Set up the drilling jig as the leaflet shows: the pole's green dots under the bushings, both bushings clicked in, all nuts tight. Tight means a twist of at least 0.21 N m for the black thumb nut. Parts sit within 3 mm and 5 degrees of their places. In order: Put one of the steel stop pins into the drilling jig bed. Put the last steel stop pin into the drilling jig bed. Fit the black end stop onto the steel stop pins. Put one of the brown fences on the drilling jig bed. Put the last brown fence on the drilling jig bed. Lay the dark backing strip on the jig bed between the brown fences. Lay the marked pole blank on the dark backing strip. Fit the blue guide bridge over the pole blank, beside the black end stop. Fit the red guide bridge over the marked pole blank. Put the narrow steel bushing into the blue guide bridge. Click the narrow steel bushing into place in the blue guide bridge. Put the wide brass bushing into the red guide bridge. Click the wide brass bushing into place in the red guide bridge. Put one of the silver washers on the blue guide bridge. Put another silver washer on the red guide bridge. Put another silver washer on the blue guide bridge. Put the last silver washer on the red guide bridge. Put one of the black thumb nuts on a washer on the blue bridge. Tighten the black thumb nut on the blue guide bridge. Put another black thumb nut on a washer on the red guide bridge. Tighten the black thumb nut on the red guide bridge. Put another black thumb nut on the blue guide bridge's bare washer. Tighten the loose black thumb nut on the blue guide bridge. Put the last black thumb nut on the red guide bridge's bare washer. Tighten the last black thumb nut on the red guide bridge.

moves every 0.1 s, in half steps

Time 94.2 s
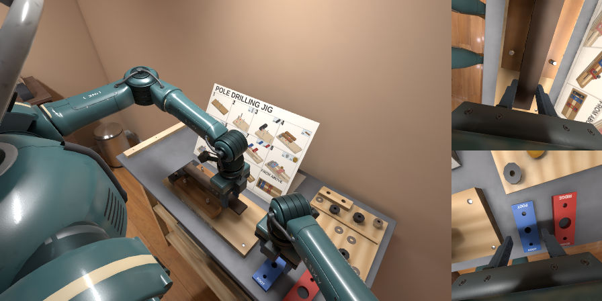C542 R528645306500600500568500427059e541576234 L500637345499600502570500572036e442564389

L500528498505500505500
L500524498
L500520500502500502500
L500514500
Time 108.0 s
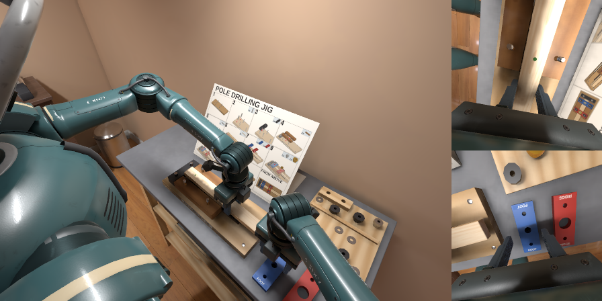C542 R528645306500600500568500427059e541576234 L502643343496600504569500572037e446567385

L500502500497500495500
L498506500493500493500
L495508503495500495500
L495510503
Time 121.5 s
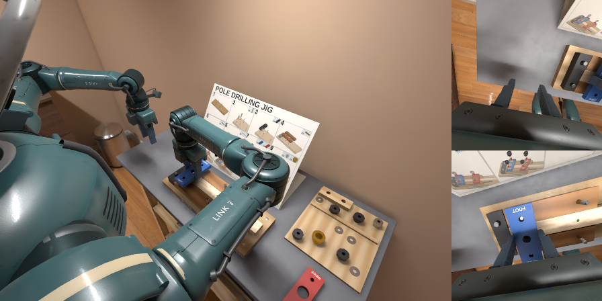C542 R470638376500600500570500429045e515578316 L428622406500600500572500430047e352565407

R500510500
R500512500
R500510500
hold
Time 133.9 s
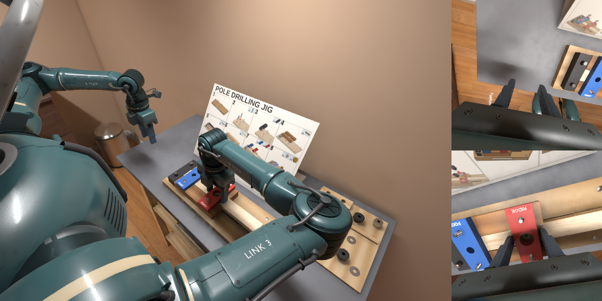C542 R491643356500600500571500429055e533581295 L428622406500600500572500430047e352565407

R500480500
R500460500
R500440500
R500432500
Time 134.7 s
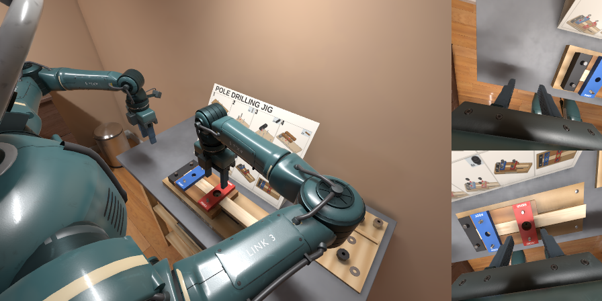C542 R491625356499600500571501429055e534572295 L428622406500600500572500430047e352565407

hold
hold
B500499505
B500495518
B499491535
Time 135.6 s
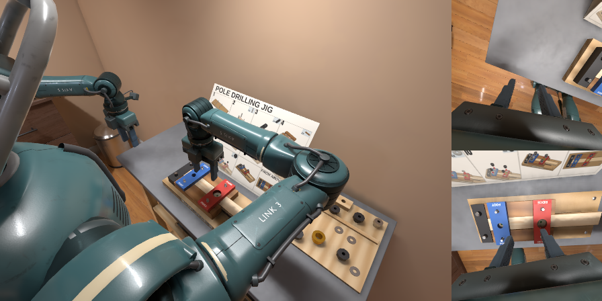C542 R482625363499600500582501442055e535572312 L412622401500600500582500443047e336565387

B499490541
R500500500 B499494523
hold
hold
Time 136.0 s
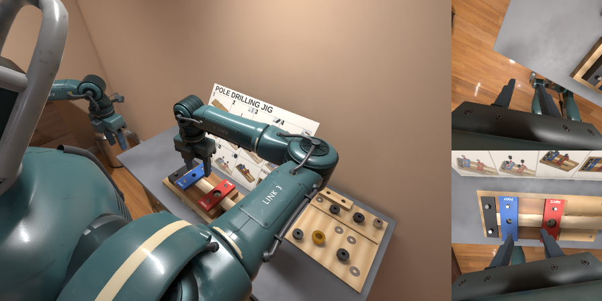C542 R477625366499600500587501451055e535572319 L403622397500600500588500452047e330565377

hold
hold
hold
hold
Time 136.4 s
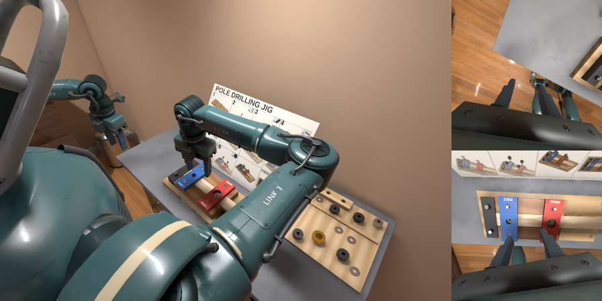C542 R477625366499600500587501451055e535572319 L403622397500600500588500452047e330565378

R515482496500502500482
R533468493500504500500
R561480485500508500500
R586500479500512500500
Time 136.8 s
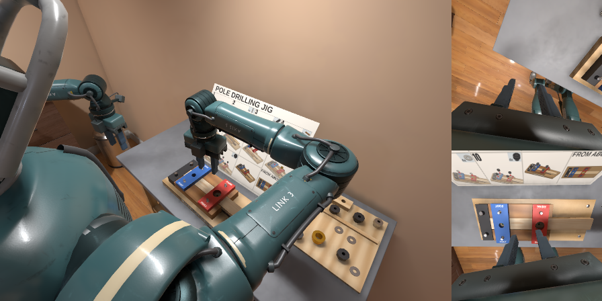C542 R487621363499600500585501447037e540570314 L403622397500600500588500452047e330565378

R599508476500512500500
R599508476500512500500
R598508478498514500500
R598508478498514500500
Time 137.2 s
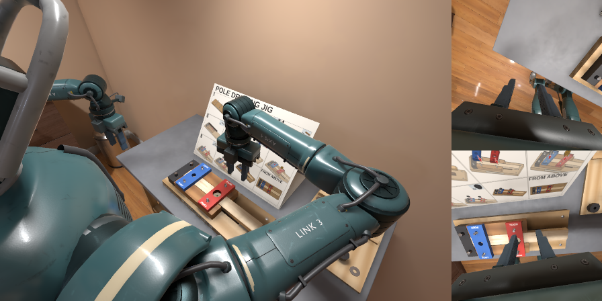C542 R509622358499600500579501439037e550571298 L403622397500600500588500452047e330565378

R599508476500514500500
R599508476500514498500
R598508478500512498500
R598508478500512500500
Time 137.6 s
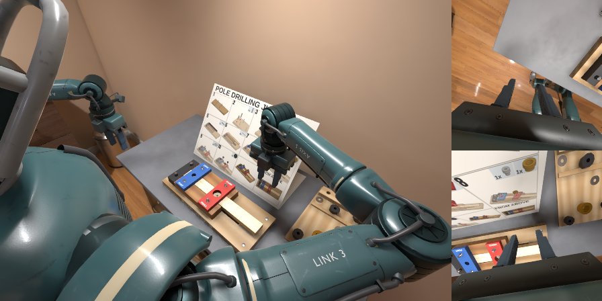C542 R531624353499600500572501431037e556572283 L403622397500600500588500452047e330565378

R601506477500514500500
R601506477500514500500
R598508478498512500500e506496462
R598508478498512498500e504492472
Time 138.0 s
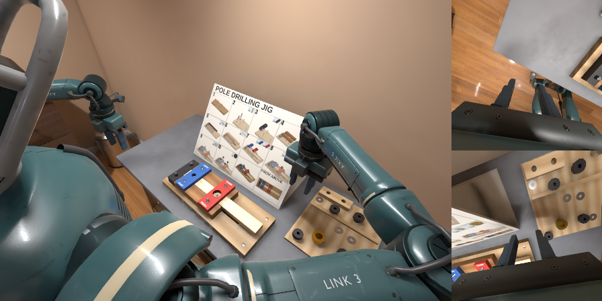C542 R554626347499600500565500424037e558572273 L403622397500600500588500452047e330565378

R598508478500514498500
R599506476500514500500
R599508476500514500500
R600508479500514498500
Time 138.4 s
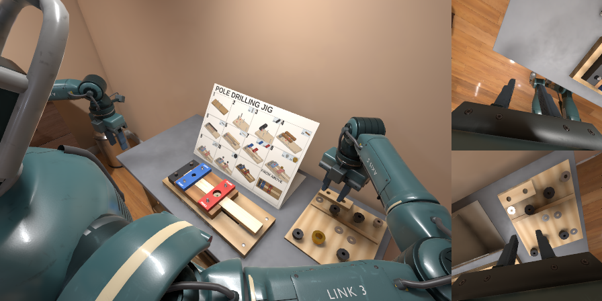C542 R573627342499600500558501418037e558572269 L403622397500600500588500452047e330565378

R600508479500512498500
R598508478500512498500
R600508479500514498500
R596512480500514498500
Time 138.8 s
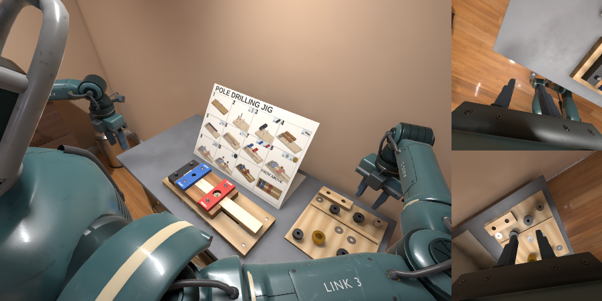C542 R595629337499600500549500413037e558572272 L403622397500600500588500452047e330565378

R579528484500510498500
R560544489500508498500
R535552495
R512548500
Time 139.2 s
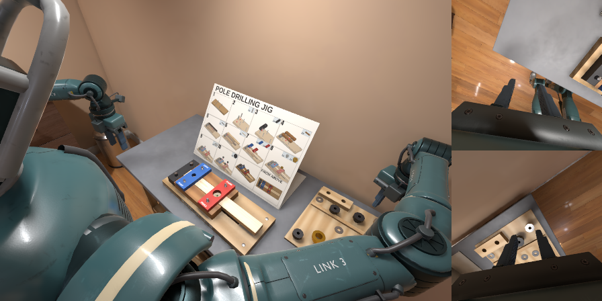C542 R609639333500600500543500410037e556576281 L403622397500600500588500452047e330565378

R502530502
R500510502500500500500
hold
hold
hold
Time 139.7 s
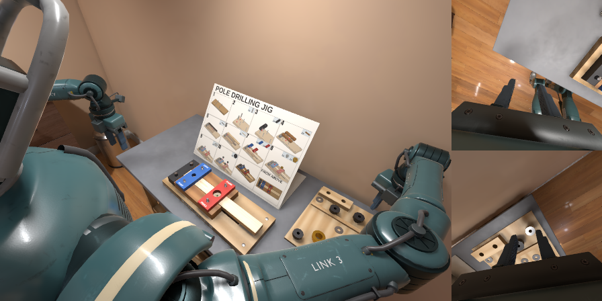C542 R609641333500600500543500410037e556577282 L403622397500600500588500452047e330565378

hold
R501518492
R502536486
R501540490
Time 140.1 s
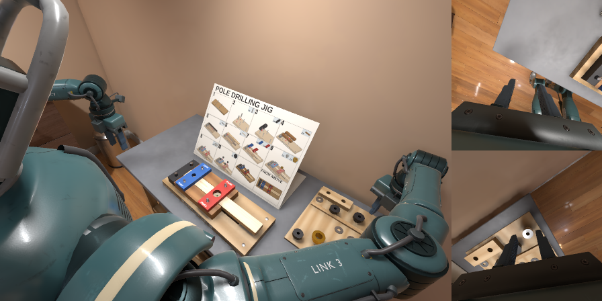C542 R610646331500600500543500410037e556579281 L403622397500600500588500452047e330565378

R503534496
R500520500
R500506500
hold
hold
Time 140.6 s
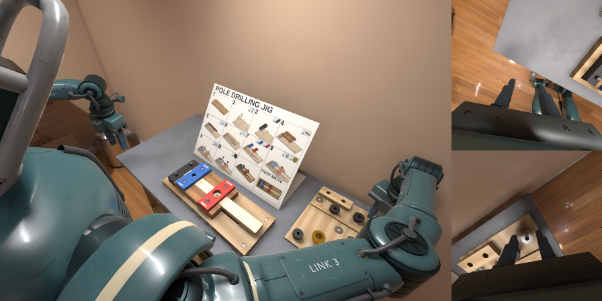C542 R610650331500600500543500410037e555581282 L403622397500600500588500452047e330565378

R500500500500500500463
hold
hold
hold
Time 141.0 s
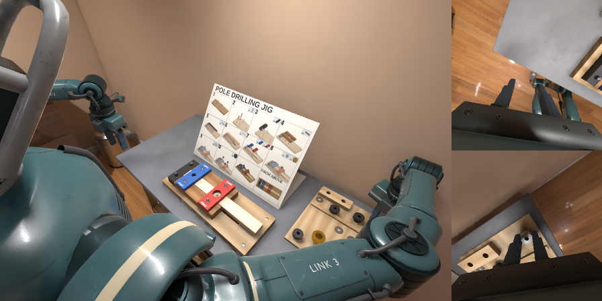C542 R610650331500600500543500410022e555581282 L403622397500600500588500452047e330565378

hold
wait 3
R500472500
R500442500
R496416499
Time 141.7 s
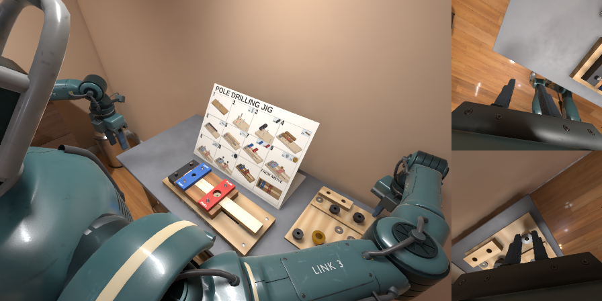C542 R610646331500600500543500410021e556578280 L403622397500600500588500452047e330565378

R488406502
R464410511498500500500
R439428517498498500500
R418458524
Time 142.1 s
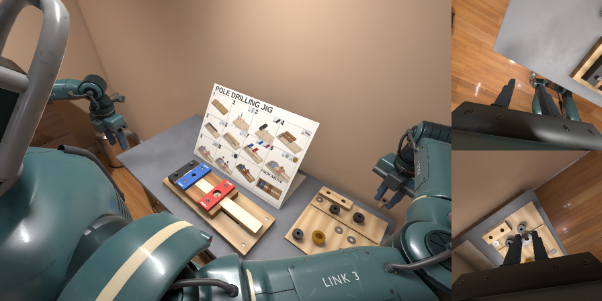C542 R604627333501600500544500410021e558571273 L403622397500600500588500452047e330565378

R405484528500498502500e504490476
R398496531500496502500
R398498531
R398500531500498502500
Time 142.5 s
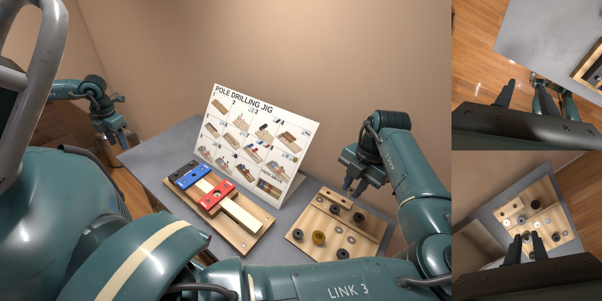C542 R583622340501600500546499411021e558570270 L403622397500600500588500452047e330565378

R398500531
R398500531500496502500
R398500531
R398498531500498500500
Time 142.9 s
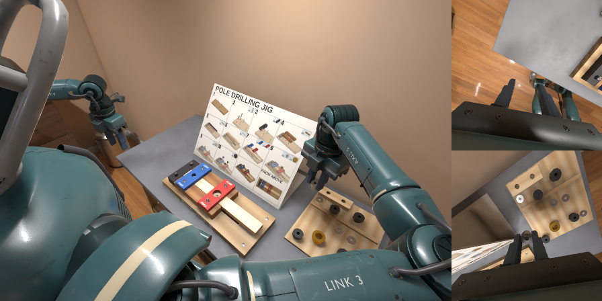C542 R558622348500600499548499412021e558571274 L403622397500600500588500452047e330565378

R398498531500498500500e494494540
R400500529500496502500
R400498529
R398498531
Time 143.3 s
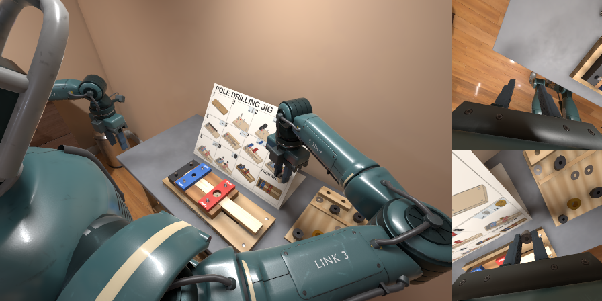C542 R536622355500600499549499413021e556570284 L403622397500600500588500452047e330565378

R398498531500498500500
R400498529500496500500
R402498530
R400500531502496500500
